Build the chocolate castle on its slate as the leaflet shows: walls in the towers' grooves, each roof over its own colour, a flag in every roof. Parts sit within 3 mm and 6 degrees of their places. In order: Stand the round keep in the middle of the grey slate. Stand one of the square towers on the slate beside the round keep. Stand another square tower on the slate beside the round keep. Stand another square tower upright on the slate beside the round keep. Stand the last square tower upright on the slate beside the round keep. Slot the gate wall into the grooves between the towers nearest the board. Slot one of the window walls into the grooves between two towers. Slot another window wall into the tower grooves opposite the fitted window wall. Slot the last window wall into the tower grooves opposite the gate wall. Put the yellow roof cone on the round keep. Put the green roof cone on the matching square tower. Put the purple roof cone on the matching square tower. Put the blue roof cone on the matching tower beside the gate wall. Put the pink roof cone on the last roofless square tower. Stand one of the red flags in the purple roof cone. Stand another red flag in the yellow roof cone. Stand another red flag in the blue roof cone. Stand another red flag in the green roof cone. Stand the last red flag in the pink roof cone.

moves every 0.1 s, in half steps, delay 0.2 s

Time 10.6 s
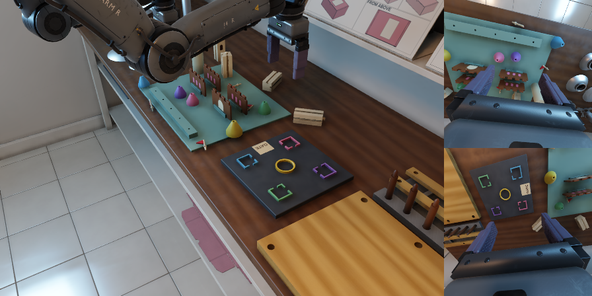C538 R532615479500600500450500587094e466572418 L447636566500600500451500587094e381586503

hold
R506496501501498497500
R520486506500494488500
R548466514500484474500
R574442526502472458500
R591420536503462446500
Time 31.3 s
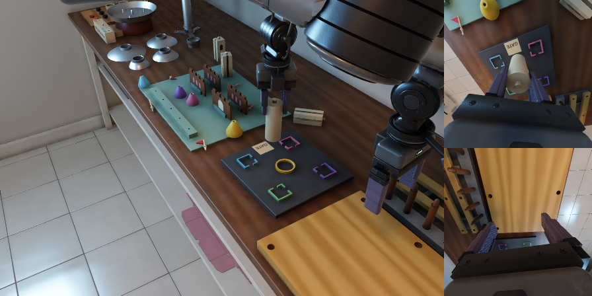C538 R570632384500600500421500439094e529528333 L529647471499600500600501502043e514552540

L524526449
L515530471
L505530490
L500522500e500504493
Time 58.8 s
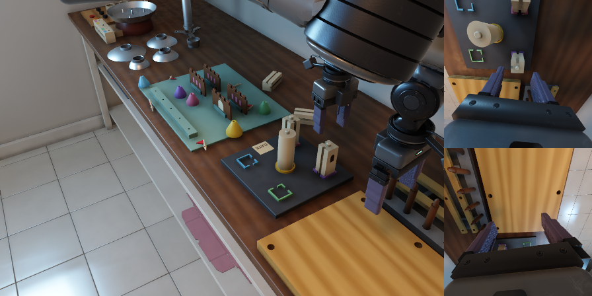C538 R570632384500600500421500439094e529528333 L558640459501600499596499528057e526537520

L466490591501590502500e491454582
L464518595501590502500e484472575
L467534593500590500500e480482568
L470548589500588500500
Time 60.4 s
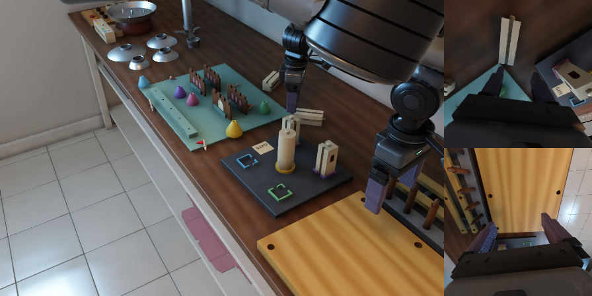C538 R570632384500600500421500439094e529529333 L547668520500600500473500404057e510544555

L529510515
L518508510
L512504507
hold
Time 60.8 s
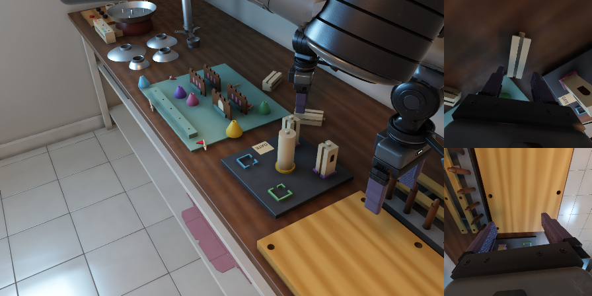C538 R570632384500600500421500439094e529528333 L554671524500600500473500404057e512546551

hold
hold
hold
hold
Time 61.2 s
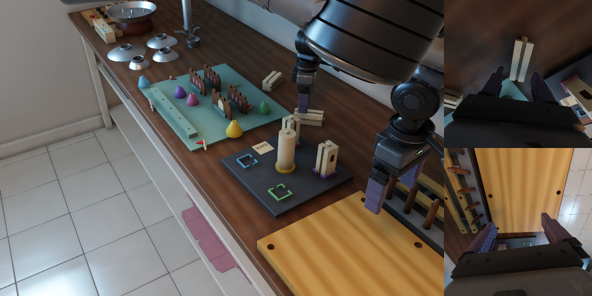C538 R570632384500600500421500439094e529528333 L554671524500600500473500404057e512546551

L500508500
L499520498
L496534498500502500500
L497540499
L497530499
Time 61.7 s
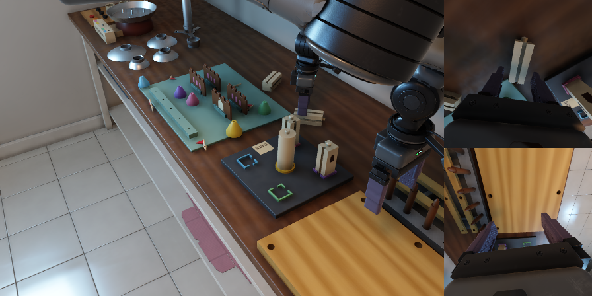C538 R570632384500600500421500439094e529528333 L554675524500600500473500404057e512549548

L500516500
hold
hold
L500500500500500500474
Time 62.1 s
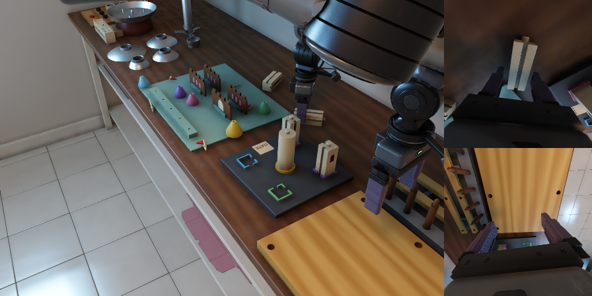C538 R570632384500600500421500439094e529528333 L554680524500600500472500404057e512552545

hold
hold
hold
hold
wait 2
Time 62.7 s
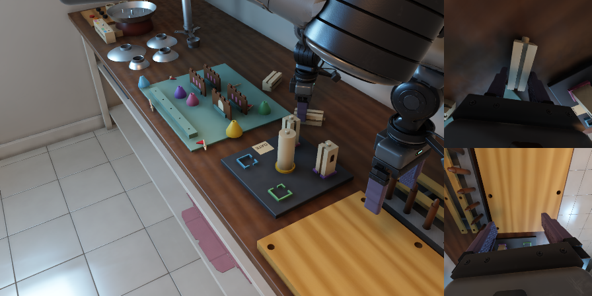C538 R570632384500600500421500439094e529528333 L554680524500600500472500404036e512552545

hold
L500500500500500500494
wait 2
R495498510500500500462 L496492498
R488496525 L491482494
R477492549501496502500 L490476495
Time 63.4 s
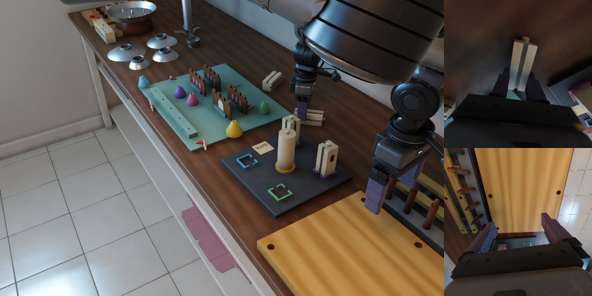C538 R569632385500600500421500439094e529529334 L553679523500600500472500404035e511552546

R465486571501494504500 L489478498
R454482590503488508500 L486484504
R448482603504484509500 L483490514
R442480609503482512500e541504564 L474490529
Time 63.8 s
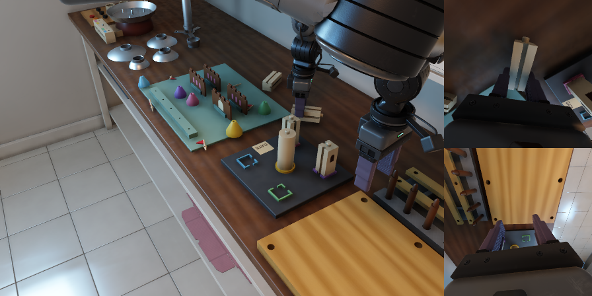C538 R562629399497600501424498435056e534530339 L551675523500600500472500404035e511548550

R442480612504482514500e547490577 L460486545
R443480611506480513500e544486579 L448482555e458482568
R443480611508480512500e541480585 L442480562e447484573
R441478610508482512500e536484589 L439478564
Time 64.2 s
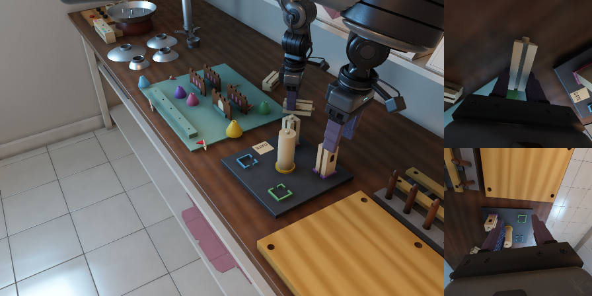C538 R549625423488599503434494425056e543529355 L543672532500600500472500404035e505545561

R443478611508482512500e527498590 L441476563
R442478612508480512500e522500596 L434472560499500496500
R442478612508480512500e518484598 L427466550496500491500
R442480609508482512500e511488598 L423458521492500477500e375472579
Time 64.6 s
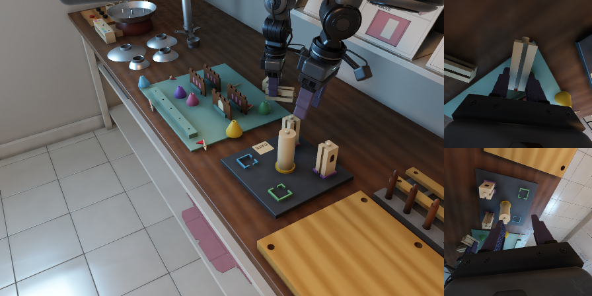C538 R536620448478597506447493416056e550527375 L529667546502600500472500404035e492538576

R442480609508482512500 L425448491488500460500
R441478610509482511500 L424440468486500452500
R444478608509482511500 L430434455483498449500e342476536
R447480599509484511500 L437434450485498448500e366484518
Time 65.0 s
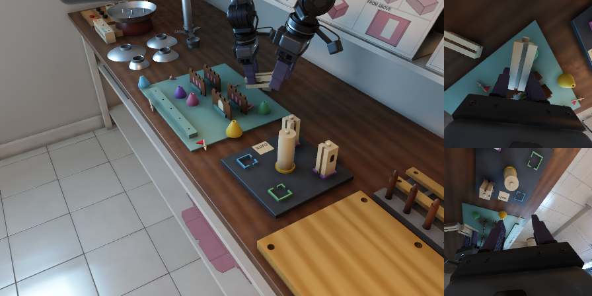C538 R523615473469595508460495409056e551527397 L512656545527596492472500404035e462531591

R451484589510486508500 L441436453487500451500e412490505
R458484582509488506500 L446436447486500452500
R464484576506490506500 L446436442486500452500
R467488567505494504500 L446436440487500451500
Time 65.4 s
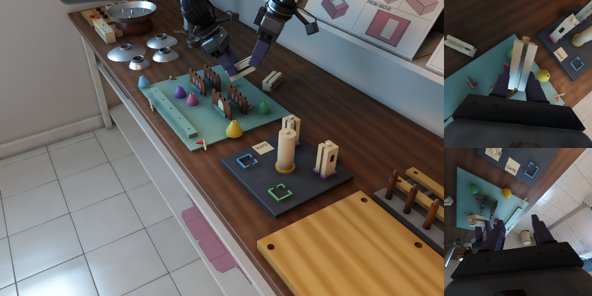C538 R511611495461592510472499404056e547527415 L497639533563576482473499404035e441529594

R473490554504496502500 L449438436487498451500
R482492538 L453442435488498455500e487580473
R489494524 L461450437490500463500e471570471
R494498513 L481468445493500474500e475558473
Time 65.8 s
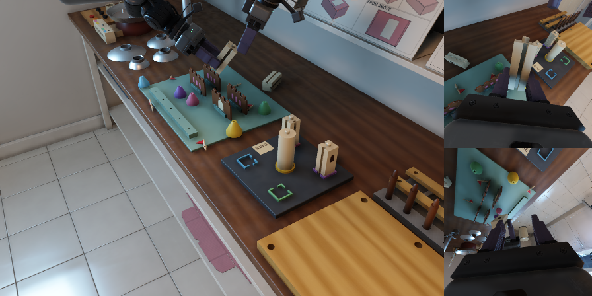C538 R506609505459591511474500403056e542527427 L488627521582553478474500403035e438541590

L509490456496500486500e489544479
L530506469e496528486
L536514479499502498500e502520489
L536516486
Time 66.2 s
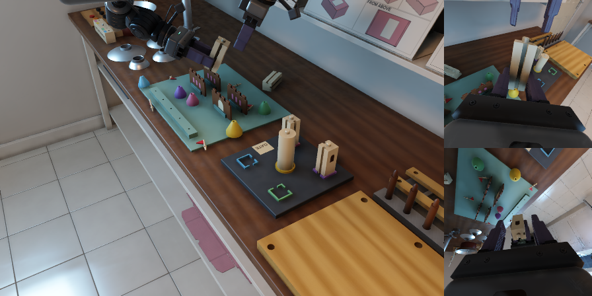C538 R505609507460591511474500403056e541527428 L488624512588542477474500403035e435551585

L534514490
L526512493
L517508496
L508504497
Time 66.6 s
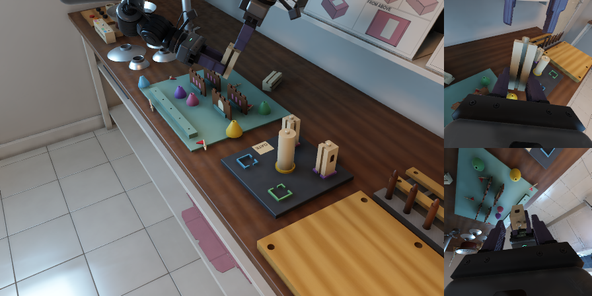C538 R505609507460591511474500403056e541527428 L496627509588541476474500404035e437554584

hold
hold
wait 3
R497508502
R491518504501500502500
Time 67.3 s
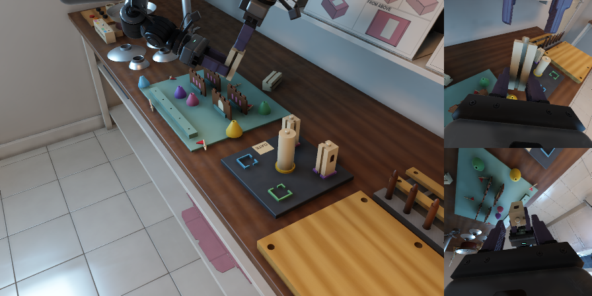C538 R505609507460591511474500403056e541527428 L497628509588541476474500404035e438554584

R484532505
R482540505
R486532504
R492516503
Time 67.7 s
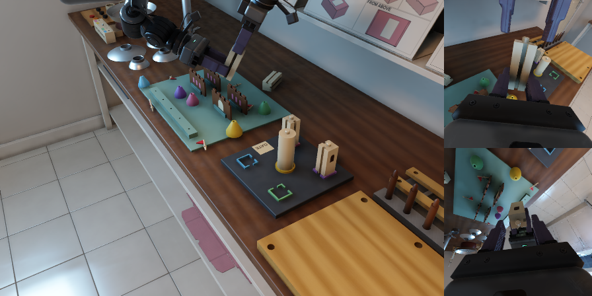C538 R503614507459590511474500403056e540531429 L497628509588541476474500404035e438554584

R498506501
R500502500
hold
R502500499500500500475
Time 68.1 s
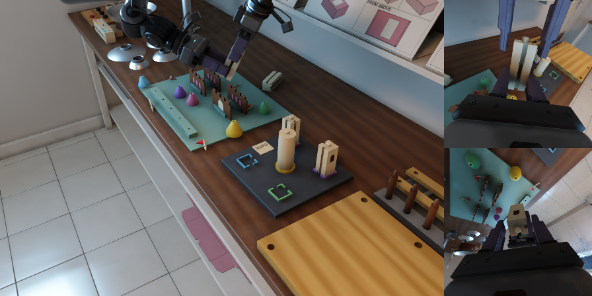C538 R501617508459590511474500403056e539532430 L497628509588541476474500404035e438554584

hold
hold
hold
hold
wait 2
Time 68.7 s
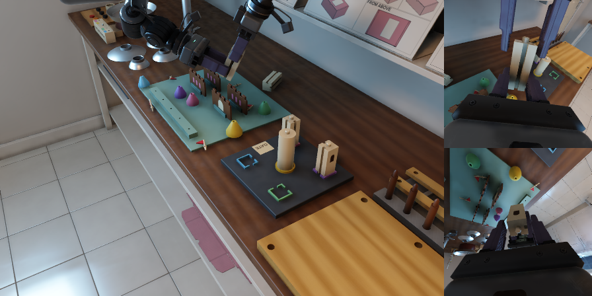C538 R501617508459590511474500403038e539532430 L497628509588541476474500404035e438554584

hold
R500500500500500500494
hold
hold
L500500500500500500522
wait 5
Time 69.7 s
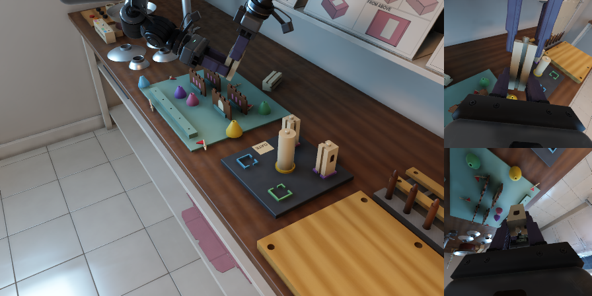C538 R501617508459590511474500403035e539532430 L497628509588541476474500404045e438554584

hold
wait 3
R504490499 L492496503
R511478498 L479490509
R520454494500498500500 L459482517498498501500
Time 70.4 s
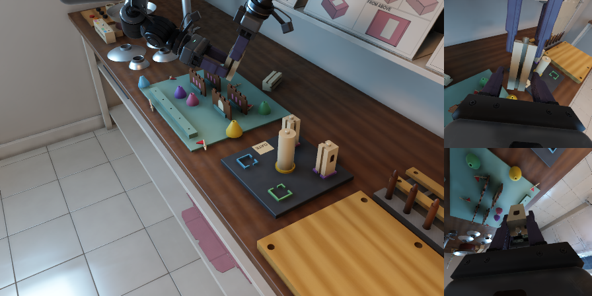C538 R502617508459590511474500403035e539532430 L496627509588541476474500404057e437554584

R527434490502492499500 L444478532499494506500
R535426480509472492500e521436481 L465494563494484516500
R539436468518450484500e523428473 L500518591489472527500
R533474448523432480500e522444464 L534540600487462535500
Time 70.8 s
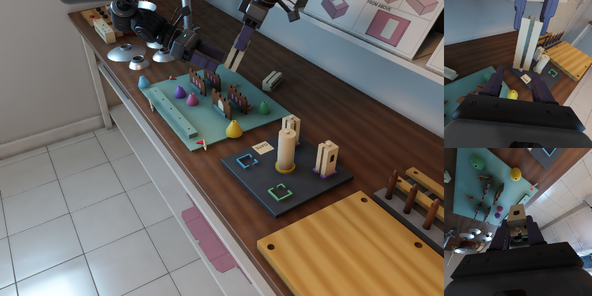C538 R506606506460591511479502402035e543523427 L487624515587545478477497403057e433546587

R520518432525422479500 L554554598485454539500
R507550431522418479500 L566560593485450539500
R498566439519418478500 L569560588488450536500
R494570451517420479500 L569558584491448534500
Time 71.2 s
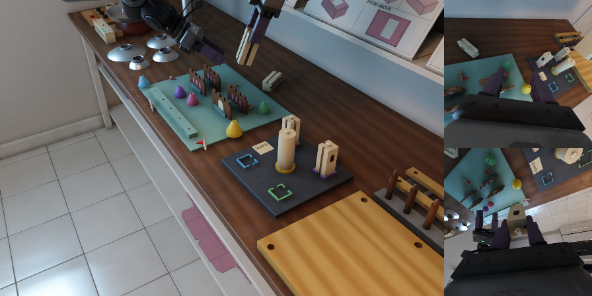C538 R513604494470595508533519408035e547514419 L496634536576565497510484402057e436537591

R494570454514422481500 L566556576494448530500
R493568459512422482500 L565554570496450527500
R492568462511424483500 L561554568499450524500
R490572463507422486500 L559552564500450522500
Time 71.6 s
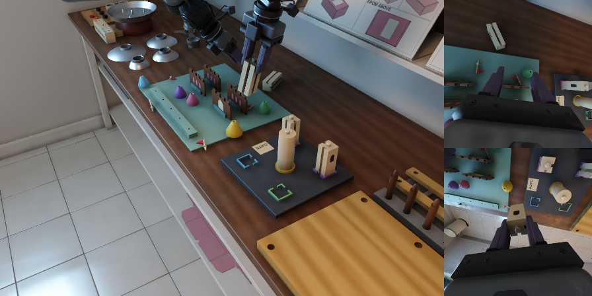C538 R511622482482598504587518453035e547516419 L513648556553582521554486417057e444538591

R491576461506416484500e492544513 L556552561501452521500
R492578465504416483500e492576495 L548550555502458518500e565556472
R490576466500420486500e488584493 L540548543502468513500
R491570475500432488500e484576494 L532542534503480508500
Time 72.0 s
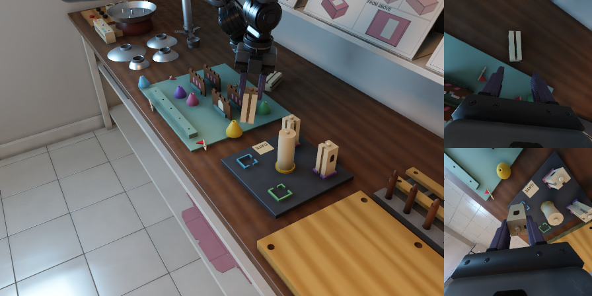C538 R509636474491600501599508506035e545526421 L524658569533587536579495438057e457549586

R492566481499450491500e484572487 L521540525
R493558486499468496500e484566482 L510532515499498503500
R496548493e486552485 L505520508
R499534498 L503508505500500500500
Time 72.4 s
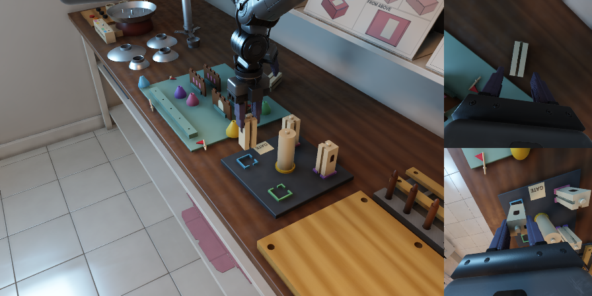C538 R507653469500600499586501551035e541542419 L530668576524588540586500449057e464555581

R500522500500500500500 L501504502
R501510502
L499500498
hold
